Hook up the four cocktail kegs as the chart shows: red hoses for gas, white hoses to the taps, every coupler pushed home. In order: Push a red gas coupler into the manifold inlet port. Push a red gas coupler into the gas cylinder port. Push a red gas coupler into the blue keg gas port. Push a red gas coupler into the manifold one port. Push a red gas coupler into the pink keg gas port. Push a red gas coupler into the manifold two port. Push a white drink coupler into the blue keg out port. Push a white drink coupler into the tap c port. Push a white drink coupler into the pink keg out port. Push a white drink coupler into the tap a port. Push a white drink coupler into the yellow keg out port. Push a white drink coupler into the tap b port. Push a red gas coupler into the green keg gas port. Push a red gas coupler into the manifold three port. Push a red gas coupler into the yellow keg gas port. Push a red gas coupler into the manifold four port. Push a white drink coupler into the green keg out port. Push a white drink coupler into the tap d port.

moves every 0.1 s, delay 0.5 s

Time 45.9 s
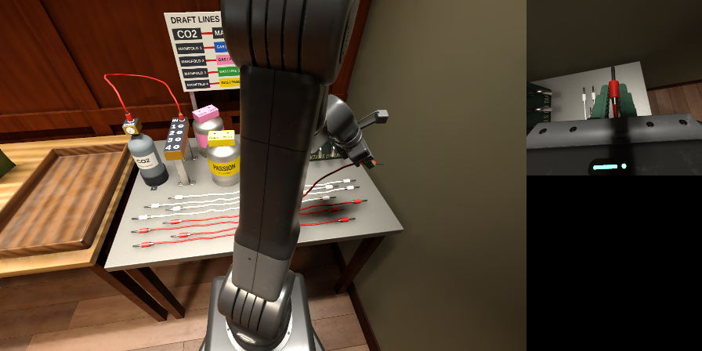C545 R573612372566575510506509401014e502512305 E498545

R455481520504506512500
R453484523504507512500
R452486523504507512500
R453487523505507512500
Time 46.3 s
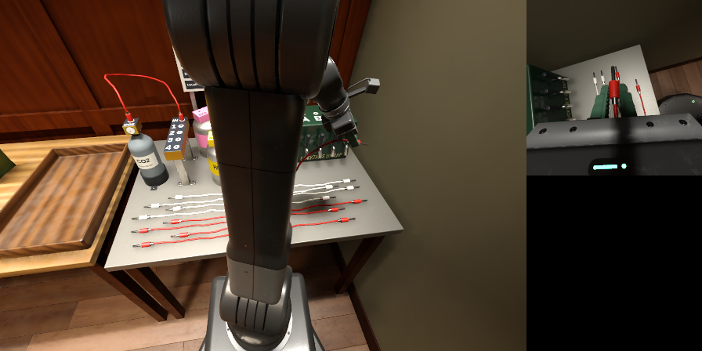C545 R555594376555583510496514401014e494509292 E498545

R453487523505507512500
R453486524504507512500
R453486524504507513500
R453487524505507513500
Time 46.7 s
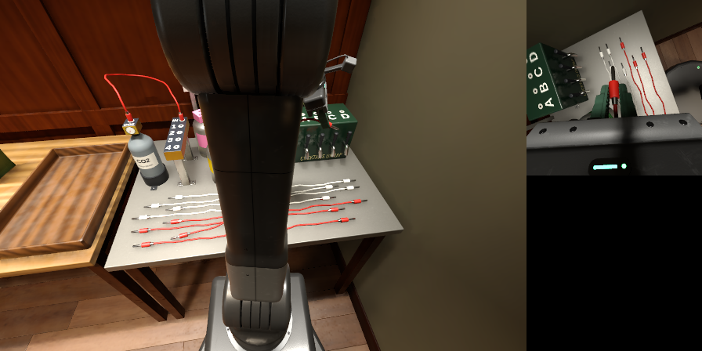C545 R534586386540591511484519403014e493509292 E498545

R453487524505508513500
R452488525505508513500
R453491527505508513500
R455494531506508514500
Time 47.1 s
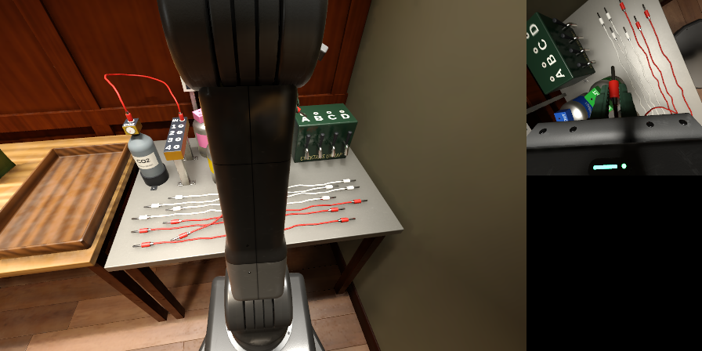C545 R512580396524596515471522407014e491510297 E498545

R461498536506508515500
R468502541506509515500
R479508547506509515500
R490513551506509515500
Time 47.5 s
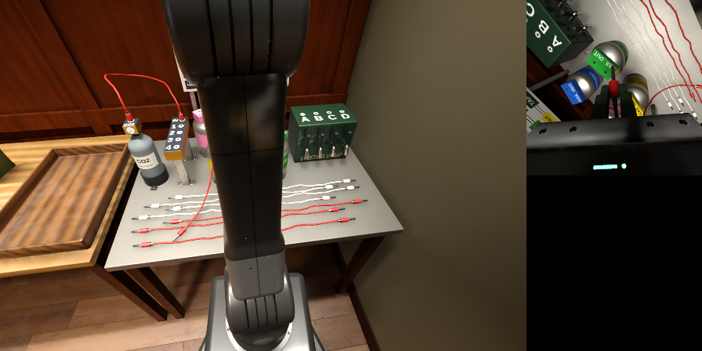C545 R491575407507598521457522412014e489511303 E498545

R500517552506508514500
R506519550505508513500
R512521548505508512500
R515524547505507512500
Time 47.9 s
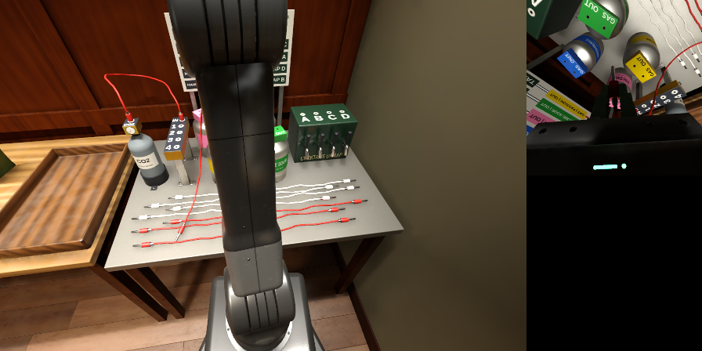C545 R476576425489595529443518420014e486514315 E498545

R517526545505507512500
R518528542505508512500
R518531536505508512500
R517532530505507510500
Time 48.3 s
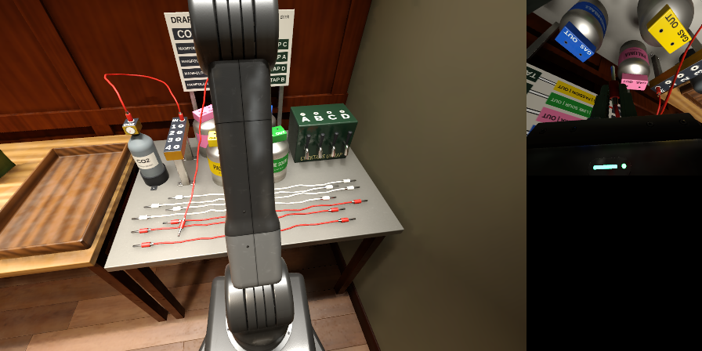C545 R477583447474589538432511428014e487521331 E498545

R513531520503504506500
R507527511
R504515504
R502505500
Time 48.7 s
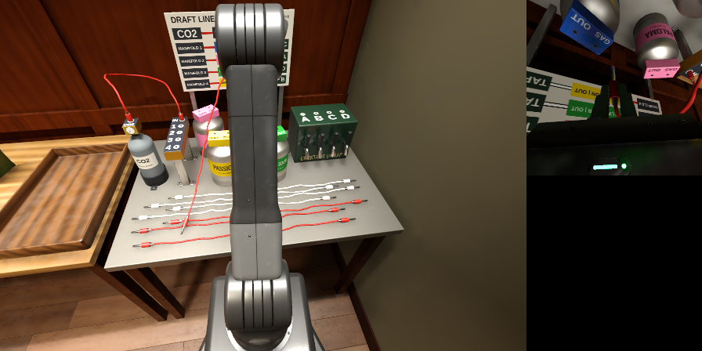C545 R483595465463580548424503436014e492529346 E498545

hold
hold
hold
hold
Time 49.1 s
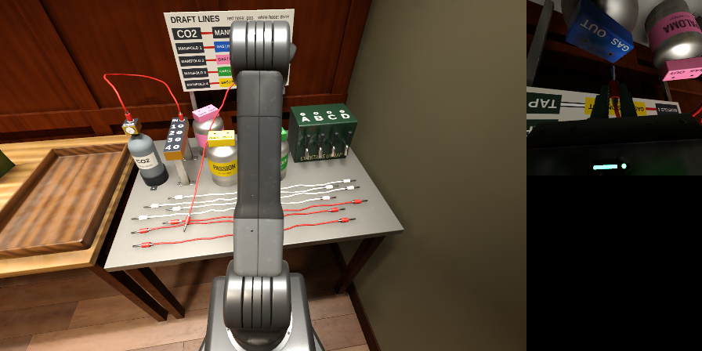C545 R486606471460576551422500438014e494534352 E498545

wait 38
R500506499
R500512500
R500512500
R500508499
R500507498502500502500
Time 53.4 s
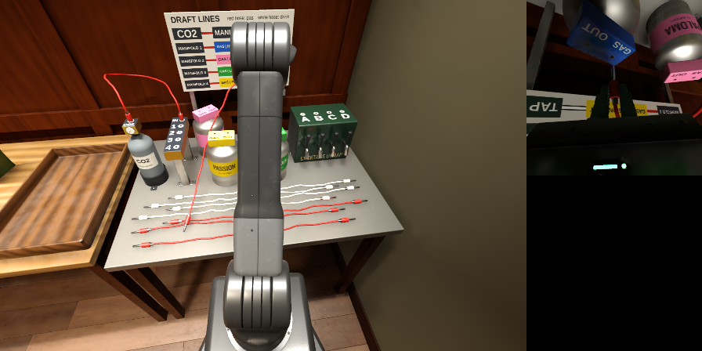C545 R487606471460576551421500438014e494535352 E498545

R501507498503500503500
R501504498502500502500
hold
hold
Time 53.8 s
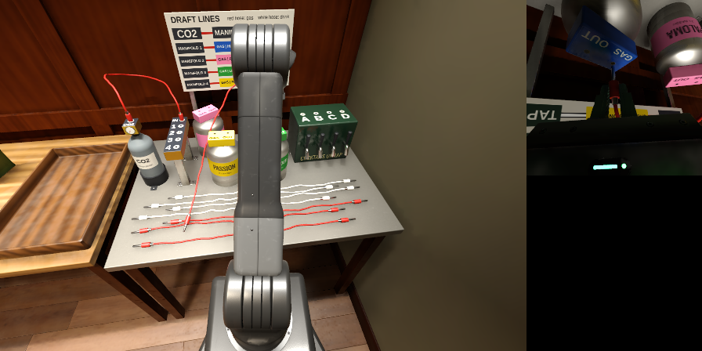C545 R487611471460576551421500438014e494536354 E498545

hold
R500506499
R500514499
R500517499
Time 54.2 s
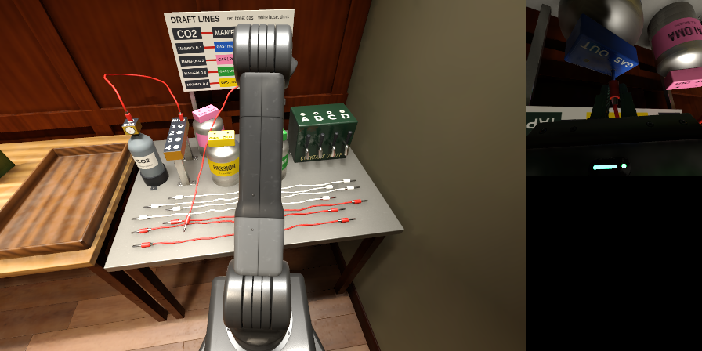C545 R487613471458573553421500438014e495536354 E498545

R500517499
R500519499
R500517499
hold
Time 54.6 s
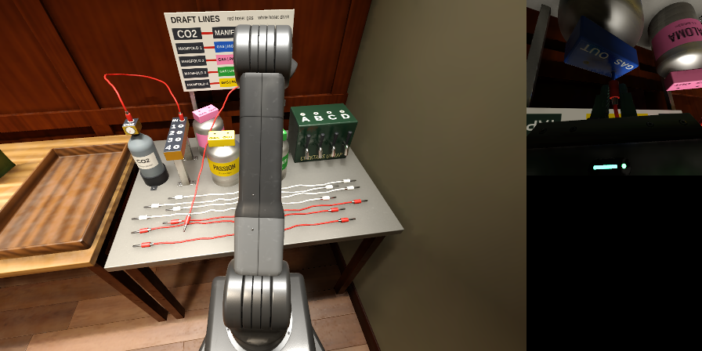C545 R487616471458573554421500438014e495536355 E498545

R500512499
hold
hold
hold
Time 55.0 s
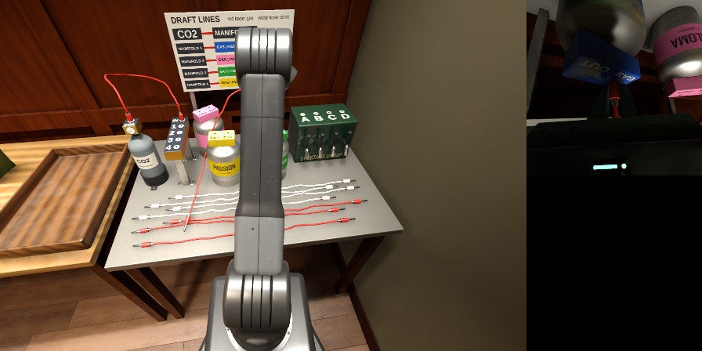C545 R487619472457572555421500438014e495537356 E498545

hold
R500507499
R500503499
R500500499
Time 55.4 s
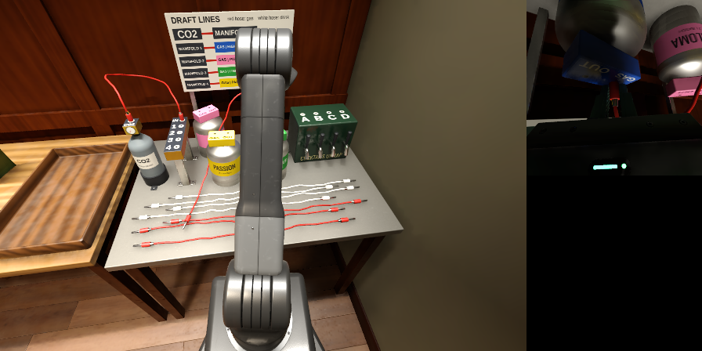C545 R487619472457572555421500438014e496537356 E498545

R500499499
R501498499
hold
hold
R500498499501500500512
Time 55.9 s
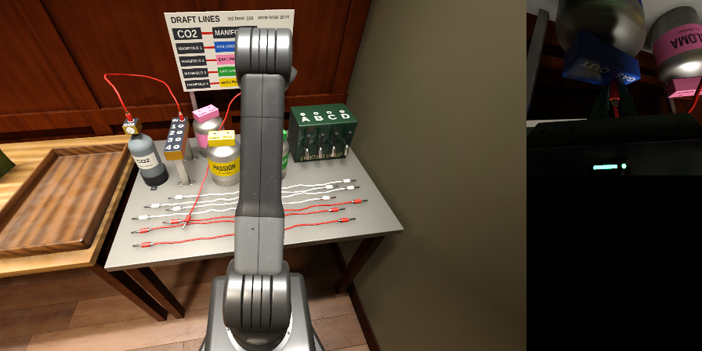C545 R487619471458573554421500438014e495537356 E498545

hold
hold
hold
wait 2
R504493493
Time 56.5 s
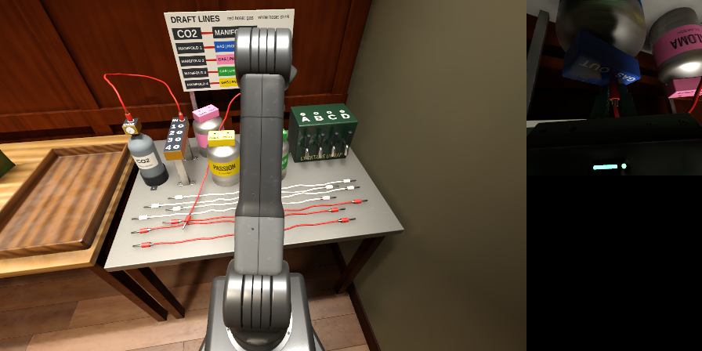C545 R487619471458573553421500438014e495537355 E498545

R509484486
R512475476499501500500
R512473468497502500500
R506478463492505499500
R498487461487508499500
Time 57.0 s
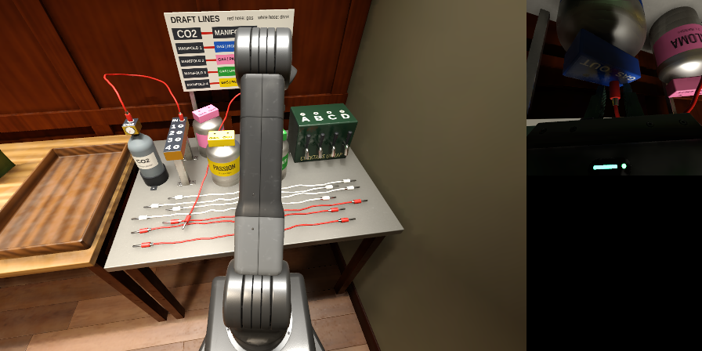C545 R487619471458573554421500438026e496536354 E498545

R490496460485510499500
R485502458485510498500
R482506458485510498500
R480508458484510498500
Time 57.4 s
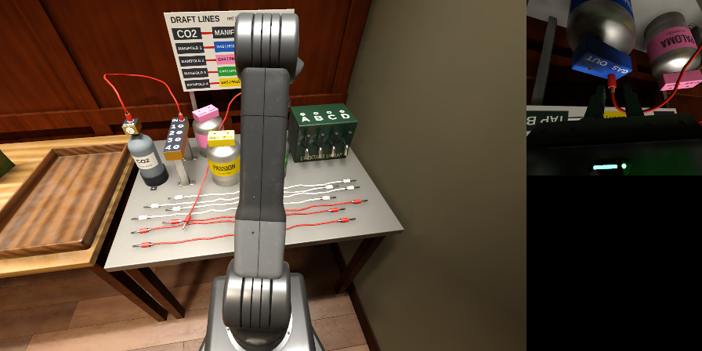C545 R492608460459575552420498440026e496527343 E498545

R479511458484510499500
R478513458485509499500
R477514458485509499500
R477514459484510499500
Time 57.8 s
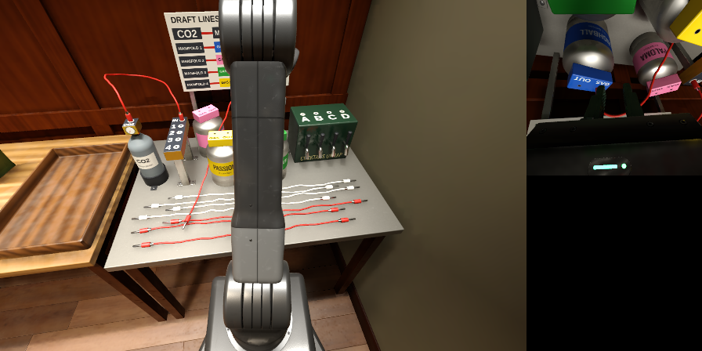C545 R488607442468586540412488455026e492521332 E498545

R477516460484510498500
R476518461485510498500
R475520462485510499500
R475522463485510499500
